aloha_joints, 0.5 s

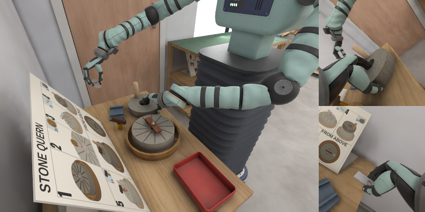R joints 41 48 -47 71 71 -40 42, 592 -276 923, 6 32 -95, 100 -1 6, 17, tips 14 22 104, 18 52 105, 4 52 105. L joints 32 10 -54 68 78 -37 -38, 407 -98 825, 8 -30 -95, -25 92 -31, 49, tips 12 -9 104, 17 -69 105, 3 -71 105. Torso joints 372. Base. Camera 681 425 1262, -42 -70 -58, -86 51 1
[0.558, 0.182, -0.934, 1.195, 1.363, -0.640, -0.657, 0.60, 0.012, -0.009, 0.104, 0.017, -0.069, 0.105, 0.003, -0.071, 0.105, 0.709, 0.846, -0.813, 1.247, 1.230, -0.702, 0.731, 0.21, 0.014, 0.022, 0.104, 0.018, 0.052, 0.105, 0.004, 0.052, 0.105, 0.372, 0.000, 0.000, 0.000]

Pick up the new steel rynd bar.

[0.553, 0.182, -0.932, 1.195, 1.375, -0.631, -0.677, 0.67, 0.011, -0.005, 0.105, 0.017, -0.072, 0.106, 0.004, -0.074, 0.105, 0.710, 0.846, -0.814, 1.245, 1.232, -0.702, 0.730, 0.03, 0.014, 0.037, 0.100, 0.017, 0.044, 0.103, 0.004, 0.045, 0.102, 0.372, 0.000, 0.000, 0.000]
